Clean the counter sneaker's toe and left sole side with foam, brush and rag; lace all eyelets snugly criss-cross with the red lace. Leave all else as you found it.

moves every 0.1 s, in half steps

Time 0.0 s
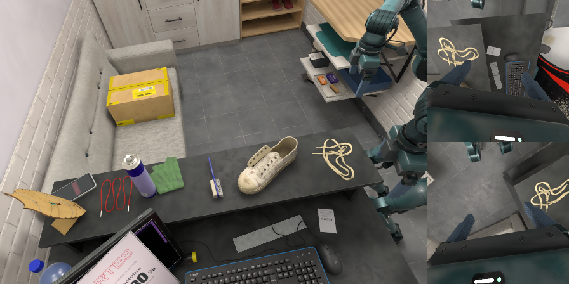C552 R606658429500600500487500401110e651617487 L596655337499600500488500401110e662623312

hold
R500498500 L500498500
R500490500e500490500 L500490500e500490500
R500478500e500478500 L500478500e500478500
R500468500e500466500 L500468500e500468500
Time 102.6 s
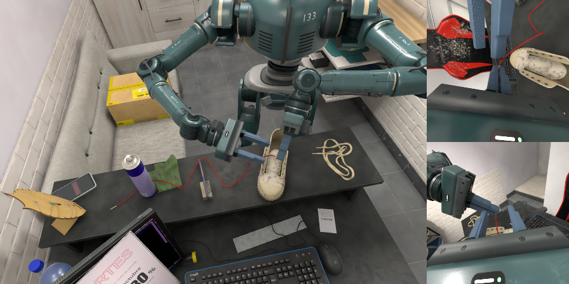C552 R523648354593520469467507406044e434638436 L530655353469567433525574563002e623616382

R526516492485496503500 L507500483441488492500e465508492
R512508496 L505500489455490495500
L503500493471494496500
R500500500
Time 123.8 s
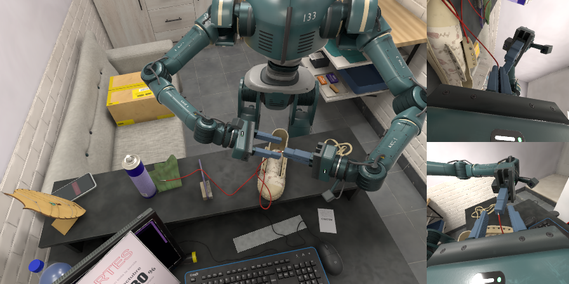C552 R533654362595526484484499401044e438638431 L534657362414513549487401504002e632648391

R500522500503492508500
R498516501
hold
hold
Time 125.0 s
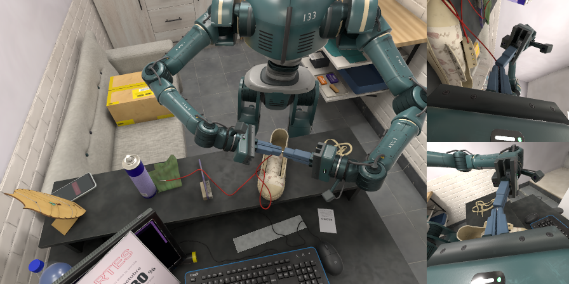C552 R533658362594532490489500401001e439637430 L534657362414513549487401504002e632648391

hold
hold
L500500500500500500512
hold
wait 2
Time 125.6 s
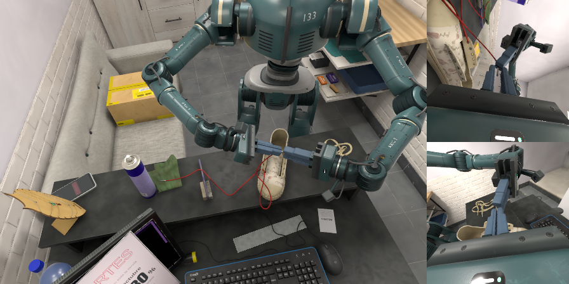C552 R533658362594531490489500401001e439637430 L534657362414513549487401504014e632648391

hold
hold
hold
hold
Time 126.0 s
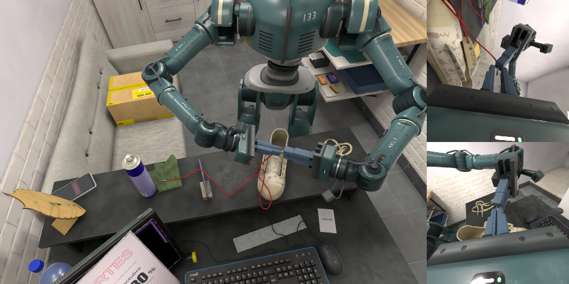C552 R533658362594531490489500401001e439637430 L534657362414513549487401504014e632648391

L512500499498500501496
L532500497496500501500
R496504498505502507500 L535504495487502502500
R491510494510506518500 L523512494475506505500
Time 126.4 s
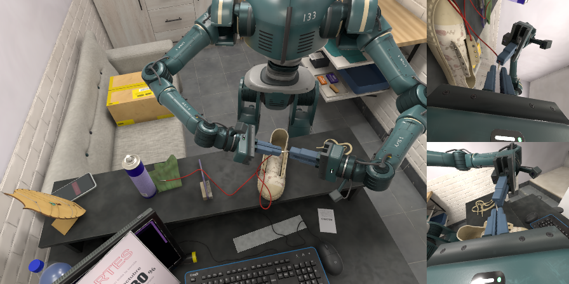C552 R533658362594533490489501401001e439636430 L539657361414515549488401509010e635647392

R484516491515510526500 L508518494467508508500
R482518491518510529500 L502522496464508508500
R482522491516510530500 L501522497464506508500
R483526490516510530500 L502520496464506508500
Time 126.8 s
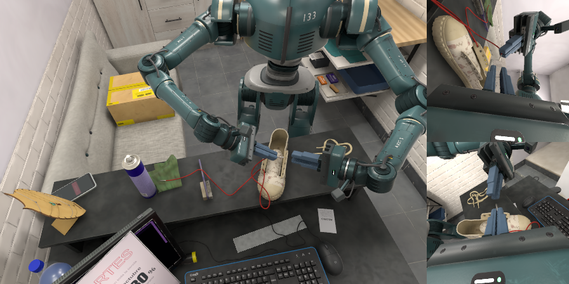C552 R529662360584553488481509402001e439627427 L540662360416522549495406534010e635648392

R485536493514510527500 L502518496462506509500
R491548497510506518500 L502518496464506511500
R494554499 L504522495464508508500
R499552498501500502500 L504522495464508508500
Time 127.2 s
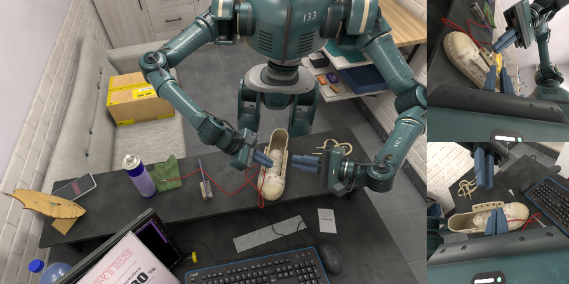C552 R527671359576565489474514404001e441625425 L541666359416529546504419559010e635649393

R504542499 L501520494464506508500
R510524500 L501520494464506508500
R509508499 L503518493464506508500
L504520495464506508500
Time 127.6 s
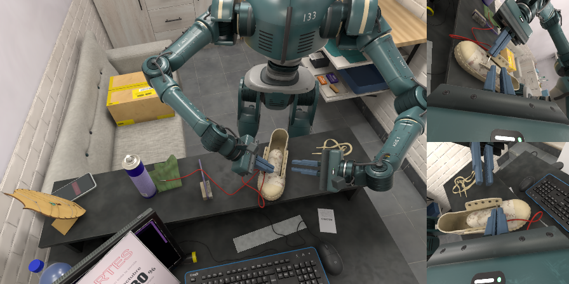C552 R528677359575565489474514404001e442628424 L541670358416535541512439578010e636650394

R502500499 L502520496465508510500
L501520494465508510500
L503518493464506508500
L503518493464506508500
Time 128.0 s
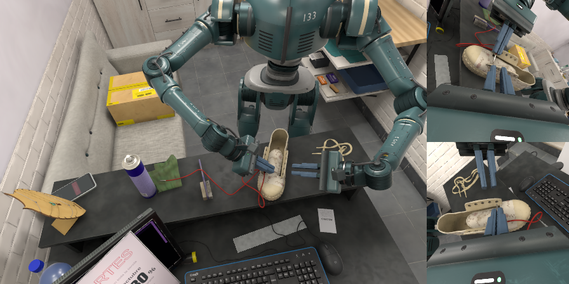C552 R528677358575565489474514404001e442628424 L542674357415540535520462590010e637652396

L498522497464506508500
L492526498469506507500
L484528501479504505500
L475526505490502502500
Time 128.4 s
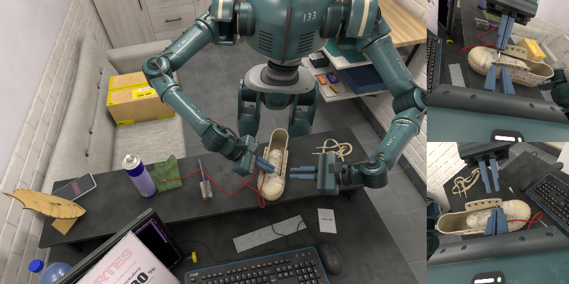C552 R528677358575565489474514404001e442628424 L541679356415542530525483595010e637655397

L478520508
L491510504
hold
hold
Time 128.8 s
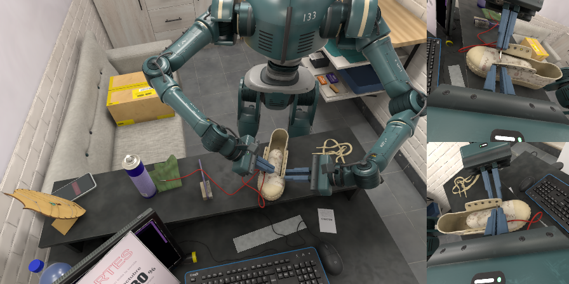C552 R528677358575565489474514404001e442628424 L537682357414543529526486596010e635657397

hold
hold
hold
hold
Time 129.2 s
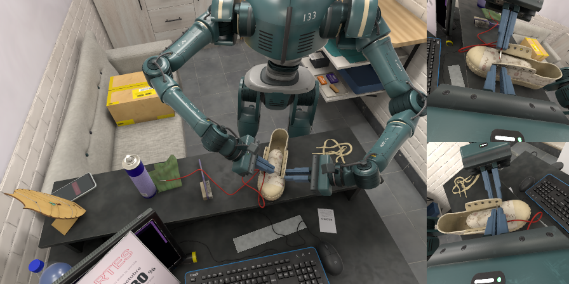C552 R528677358575565489474514404001e442628424 L537682357414543529526486596010e635657397

hold
hold
hold
hold
R503504501 L499496498
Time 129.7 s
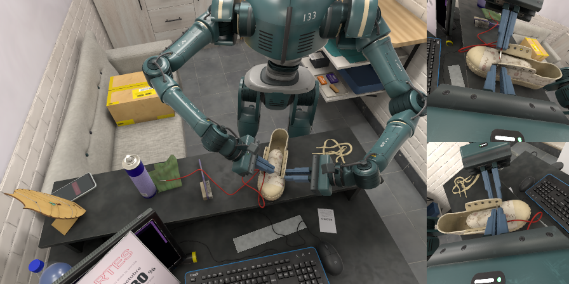C552 R528677358575565489474514404001e442628424 L537682357414543529526486596010e635657397

R504508499 L498496497
R504508499
R504504499
R504502499
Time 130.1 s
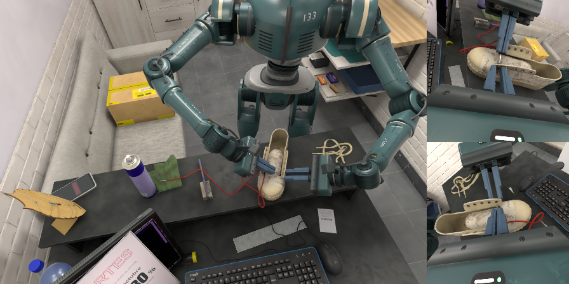C552 R529679358575565489474514404001e443629423 L537682357414543529526486596010e635656397

R506502498
R506502498
R506502498
R506502498
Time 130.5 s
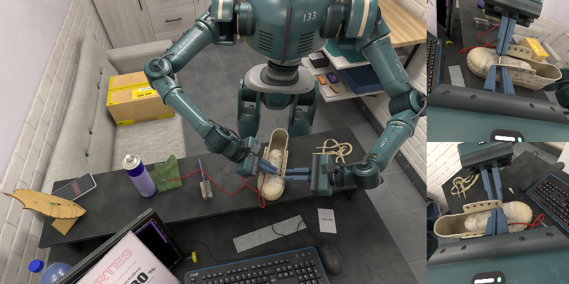C552 R530679358575565489474514404001e444629422 L537682357414543529526486596010e635656397

R509502499
R510502498
R513504498
R512504499
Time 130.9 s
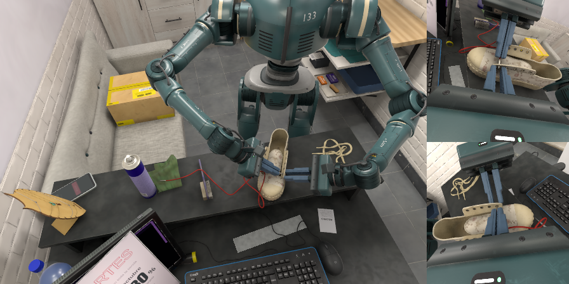C552 R533680357575565489475514404001e445629421 L537682357414543529526486596010e635656397

R510502498
R508502497
R508502497e507492493
Re504492495
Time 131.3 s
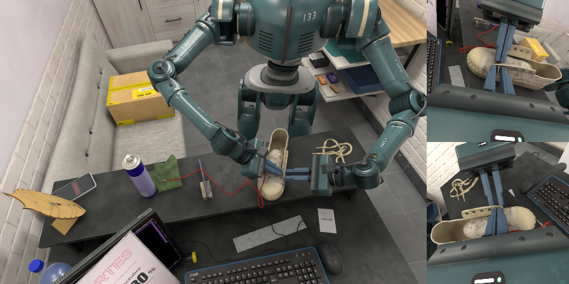C552 R535680357575565489474514404001e447629420 L537682357414543529526486596010e635656397

hold
hold
L500498500
L500500500500500500490
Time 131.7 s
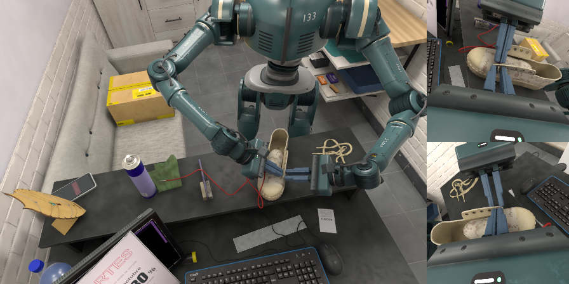C552 R535680357575565489474514404001e447628420 L537681357414543529526486596010e635657397

L500500500
hold
hold
hold
hold
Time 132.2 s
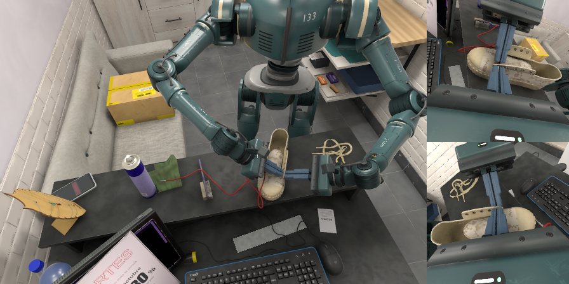C552 R535680357575565489474514404001e447628420 L537681357414543529526486596002e635657397

R500500500500500500513
hold
hold
hold
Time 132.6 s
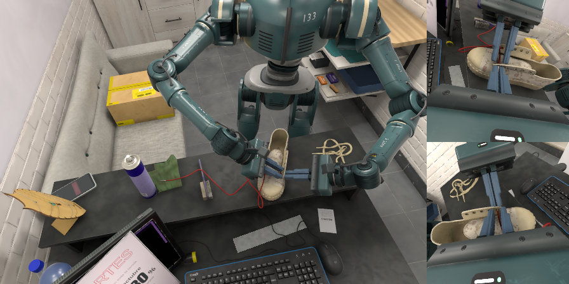C552 R535680357575565489474514404014e447628420 L537681357414543529526486596002e635657397

hold
hold
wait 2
R501490502
R503472501
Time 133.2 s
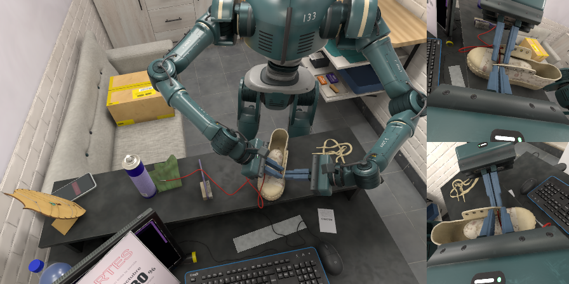C552 R535680357575565489474514404014e447628420 L537681357414543529526486596002e635657397

R511462509
R526468523
R534484528
R529500521
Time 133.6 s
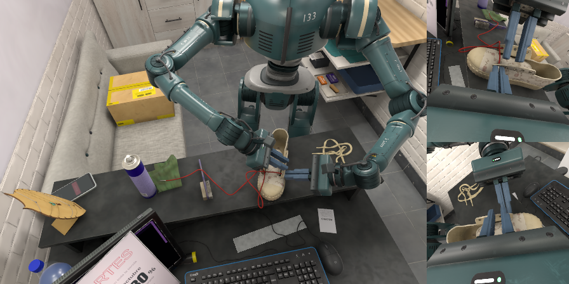C552 R539673360575565489474514404014e446624420 L537681357414543529526486596002e635657397

R519508514
R507508507
R499506503
R497506499
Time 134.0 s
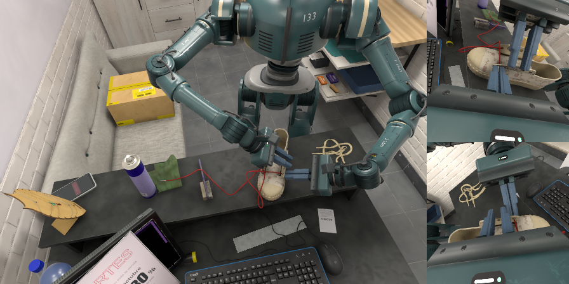C552 R542675363575565489474514404014e447624419 L537681357414543529526486596002e635657397

L504502499
L513504498
L519502496
L523496494
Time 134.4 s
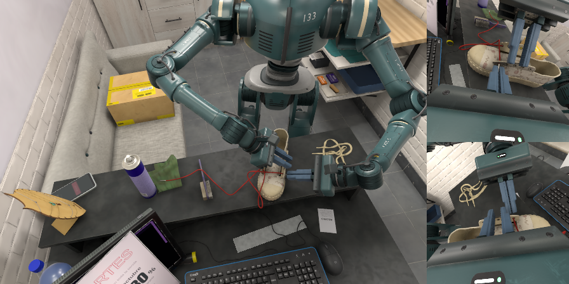C552 R542675363575565489474514404015e447624419 L539682357414543529526486596002e636657398

L523480494
L517456496499500498500
L508434497495500493500e521458488
L505418497490498485500e522442482
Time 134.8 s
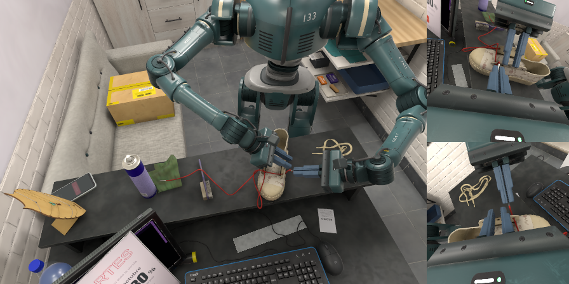C552 R542675363575565489474514404015e447624419 L543676356415544529525486596002e640652397

L505410497487496477500
R500502500 L505406497485496474500
L505404497483496473500
L505402497483496473500
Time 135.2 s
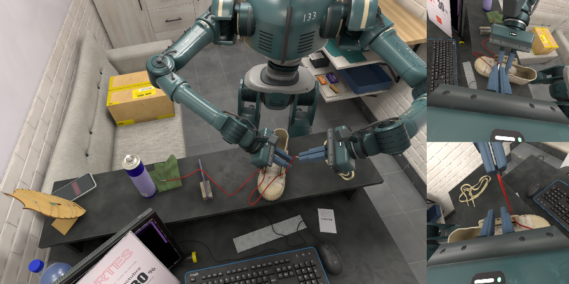C552 R542675363575565489474514404015e447624419 L544653355424562519520494598002e642637392

L505400497483496473500
L507402495483496473500
L507400495483496473500
L505402497485496474500
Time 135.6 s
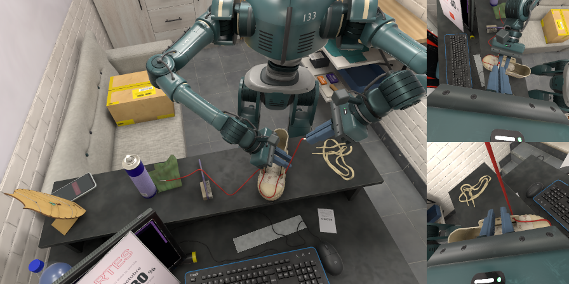C552 R542675363575565489474514404014e447624419 L546635355437577509517502599002e638620387

L507400495483496473500
L507402495483496473500
L507400495482496474500
L507400495482496474500
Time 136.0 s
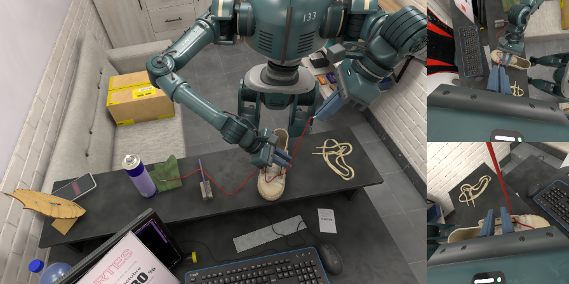C552 R542675363575565489474514404014e447624419 L548610354456589495515513598002e629602386

L507402495483496473500e449408514
L507406495485496474500e453400527
L508420497485498479500e462406533
L506440498490498485500e474430533
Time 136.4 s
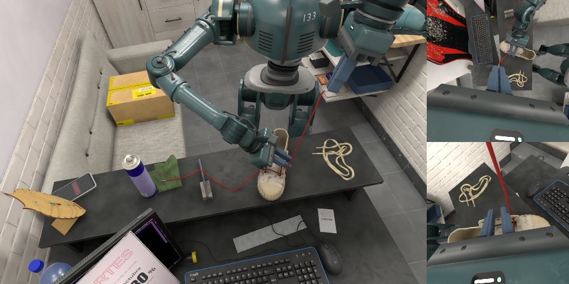C552 R542675363576565489474514404014e447624419 L549591353474595483515522596002e619582391

L503464498494498492500e483456521
hold
L501498497499500498500
hold
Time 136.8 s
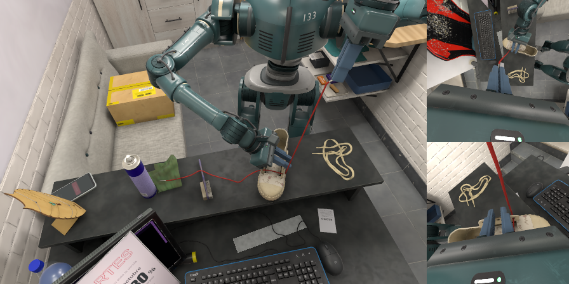C552 R542675363575565489474514404014e447624419 L550586353478595480515524596002e617576394

hold
hold
hold
L499502498
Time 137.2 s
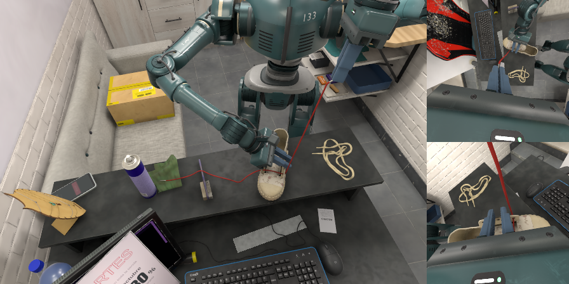C552 R542675363575565489474514404014e447624419 L550586353478595480515524596002e617576394

hold
hold
hold
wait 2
R498480497498502497530 L505522497511496502500
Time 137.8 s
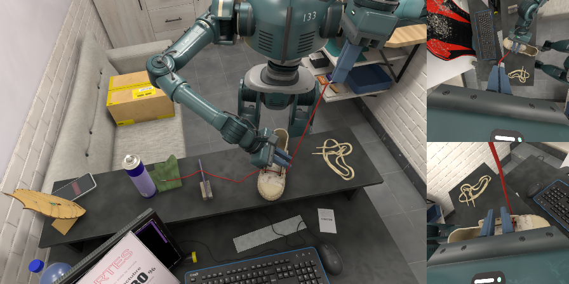C552 R542675363575565489474514404014e447624419 L549586353478595480515524596002e617576394

R494458495493502490500 L512542492522492504500
R484444494486504480500 L516556489531488506500
R472444498483506473500 L519560489533488506500
R463442499483506468500 L518562490533488506500
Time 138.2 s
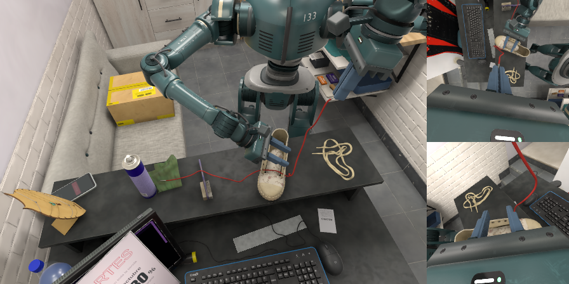C552 R539666362581556483473510404037e440626425 L552595351476597495508507599002e618583390

R461444500482504466500 L516560489533488506500
R466450500482504471500 L518560487533488506500
R473460499487504477500 L518560487533488506500
R486476500493502486500 L516558489533488506500
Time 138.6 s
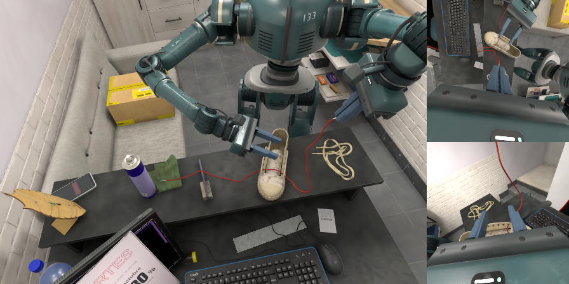C552 R531654362591532474471503404044e433634435 L556610348470593520499479598002e619592386

R496492501 L516558489533486506500
L516558489533486506500
L518558487533488506500
L515556490533488506500
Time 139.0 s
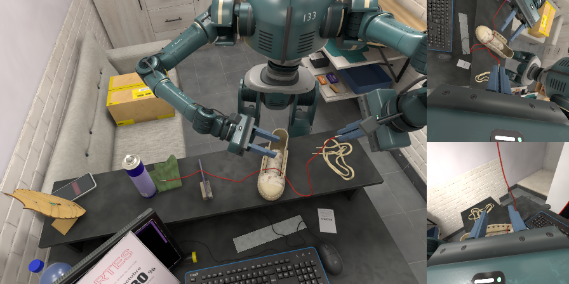C552 R530653362592529473471503404044e433635436 L559621345464586537492458590002e619601383

L508554494533488506500
L503550498532488507500
L499548503532488507500
L495546506533488506500
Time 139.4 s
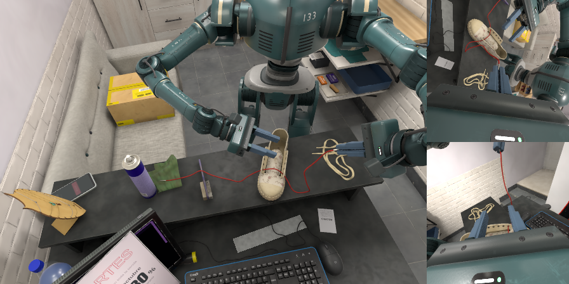C552 R530653362592529473471503404044e433635436 L561632344456572553487436576002e616611381

L488544511533488506500
L483540517533488506500
L479538519533488506500
L474536523533488506500
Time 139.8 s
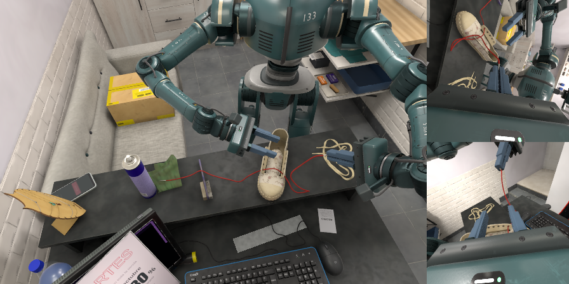C552 R530653362592529473471503404044e433635436 L558643348447552567484417553002e614620381

L469534526533486506500
L467532530533486506500e522544507
L466532531532488507500
L463532531533488506500
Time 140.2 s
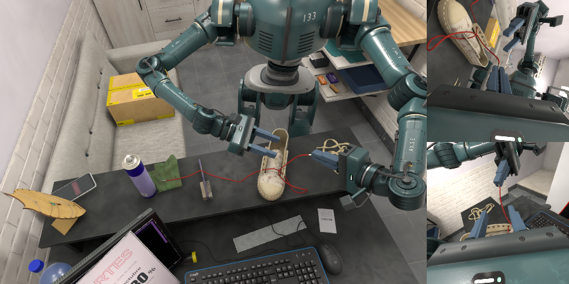C552 R530653362592529473471503404044e433635436 L552649353439535571484407532002e618630382

R502500499 L466530528533488506500
R517500493497502495500 L469528526529488507500
R534498489493502490500 L475522520523490506500
R538498488492502488500 L485512510514494503500
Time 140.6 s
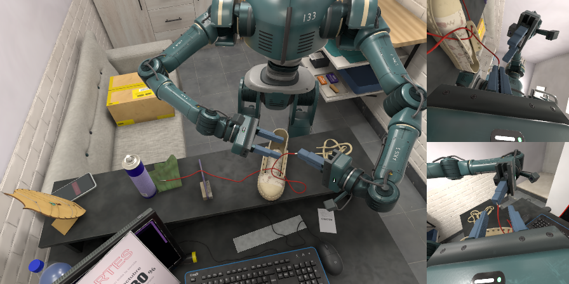C552 R534653361593526472470502404044e435638434 L544656360431514572487401506002e620640385

R531498488493502490500 L495504503
R517498493497502492500
R506498498
hold
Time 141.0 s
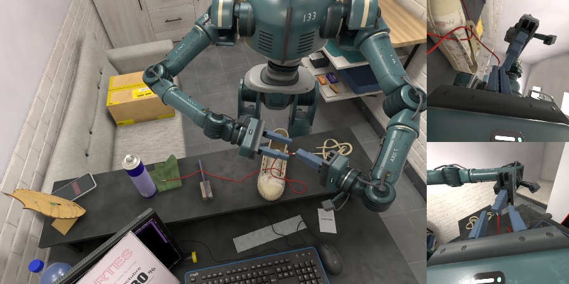C552 R538652359593519470469501405044e438642433 L543656360431512571487401504002e620641385

hold
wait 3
R504506499501492509500
R507514500504484519500
R510516500504480524500
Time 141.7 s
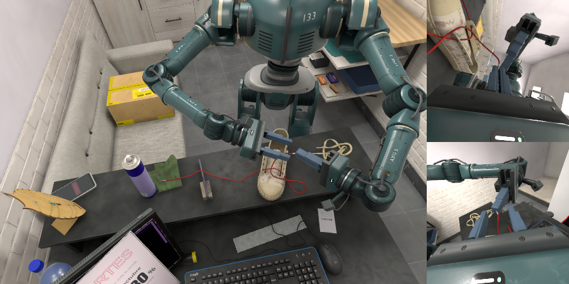C552 R539654359593526476475500403044e439639430 L543656360431512571487401504002e620641385

R508518502504482524500e519460467
R504520502504488517500
R498520501
R498514501499498503500 L500502500
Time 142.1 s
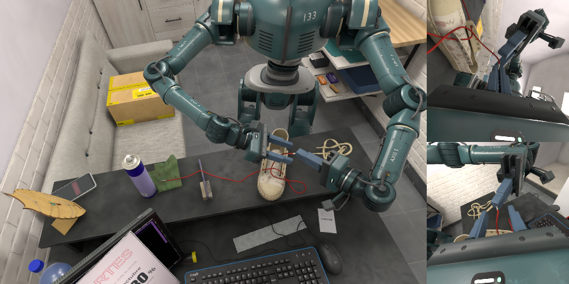C552 R540658359591538485484500401044e442634426 L543656360431512571487401504002e620641385

hold
R500500500
R500500500500500500460
R500500500500500500460
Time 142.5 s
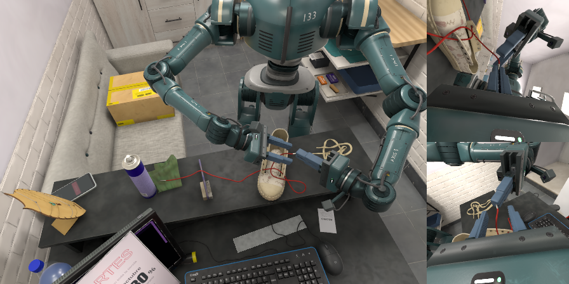C552 R540659359591538485484499401039e442634426 L543656360431512571487401504002e620641385

R500500500500500500461
hold
hold
hold
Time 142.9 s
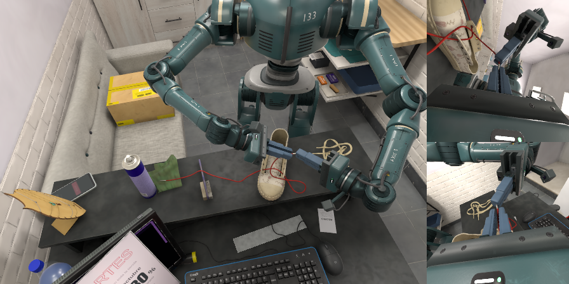C552 R540659359591538485484499401003e442634426 L543656360431512571487401504002e620641385

hold
R500500500
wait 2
L500500500500500500512
hold
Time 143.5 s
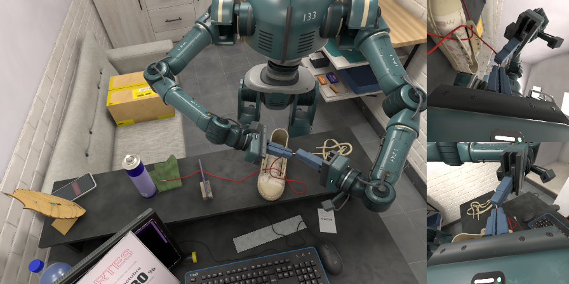C552 R540659359591538485484499401001e442634426 L543656360431512571487401504002e620641385

hold
hold
hold
hold
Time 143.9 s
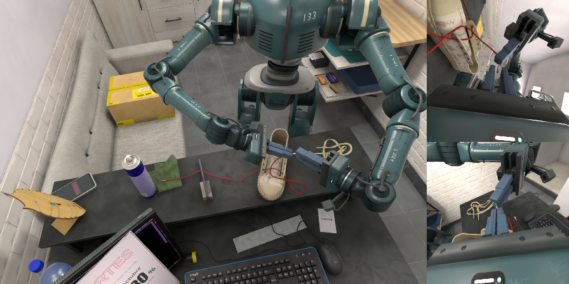C552 R540659359591538485484499401001e442634426 L543656360431512571487401504014e620641385

hold
hold
L510498498498500501496
L529498497496500501500
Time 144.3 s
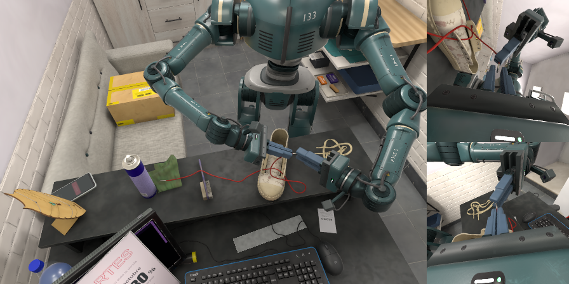C552 R540659359591538485484499401001e442634426 L543656360431512571487401504012e620641385

R490502500502502499500 L527502501483504504500
R472504502504504495500 L501510509464508508500
R447506505506506491500 L477516516448512512500
R425510508506510488500 L469518519441514514500
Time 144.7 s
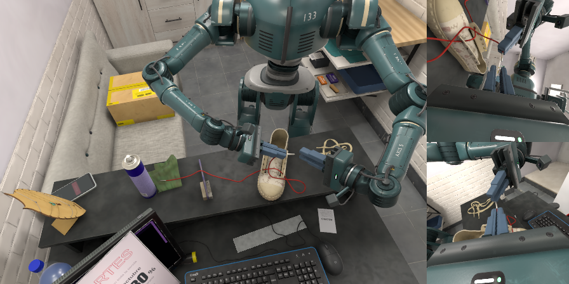C552 R534659360592535484482503402001e439636430 L545658362433525570494404528010e624639386

R414510509508512487500 L468520520438514516500
R411510508510512486500 L468520517438514516500
R414520509510512486500 L470518516437514514500
R424536509508510487500 L469518514439514513500
